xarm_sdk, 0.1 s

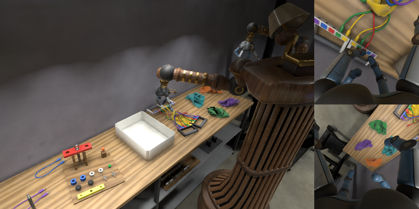R 567 -153 526, 0 0 -100, 88 47 0, 163, tips 0 -148 155, 80 0 179, 0 35 132, -80 0 179. L 662 532 116, 4 2 -100, -95 -31 -5, 163, tips 0 148 155, 15 0 179, 0 -34 132, -17 0 179. Base. Camera -901 1089 1170, 80 -26 -54, -28 -96 5
right.set_servo_cartesian([566.8, -152.5, 525.6, 179.8, 0.1, 117.8])
right.set_gripper_position(709)
right.move_thumb(0.0, -148.0, 154.8)
right.move_index(80.2, -0.2, 179.2)
right.move_middle(0.2, 34.5, 131.9)
right.move_ring(-80.1, -0.1, 178.8)
left.set_servo_cartesian([662.0, 532.2, 116.0, -177.3, 0.3, -72.1])
left.set_gripper_position(709)
left.move_thumb(0.0, 148.3, 154.7)
left.move_index(14.9, -0.4, 178.9)
left.move_middle(0.1, -34.2, 132.3)
left.move_ring(-17.4, -0.1, 179.3)
base.move(0.0, 0.0, 0.0)

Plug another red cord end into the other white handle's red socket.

right.set_servo_cartesian([567.1, -152.5, 525.4, 179.9, 0.1, 117.7])
right.set_gripper_position(708)
right.move_index(80.1, -0.4, 179.1)
right.move_middle(0.2, 34.7, 132.1)
right.move_ring(-79.6, -0.4, 178.4)
left.set_servo_cartesian([660.8, 521.0, 113.6, -177.4, 0.2, -77.1])
left.move_index(14.6, -0.3, 178.7)
left.move_middle(0.1, -33.7, 132.7)
left.move_ring(-17.3, 0.0, 179.3)
base.move(0.1, 0.0, 0.0)
